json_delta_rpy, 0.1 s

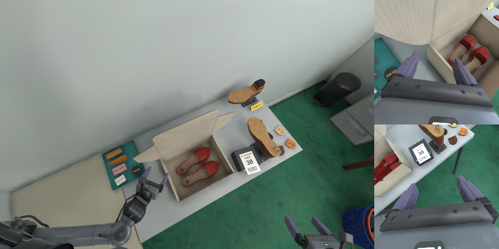R 289 -406 1078, 62 23 -75, 31 -95 -4, 94. L 274 193 956, 80 -1 -60, 0 -100 0, 82. Base. Head 20 66. Camera 216 20 1791, 38 14 -91, 34 -94 0

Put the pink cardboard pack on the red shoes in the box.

{"left": {"position": {"x": -8.5, "y": 23.4, "z": -7.6}, "rotation": {"roll": -0.1, "pitch": 0.0, "yaw": 5.5}, "grip": 0.91}}
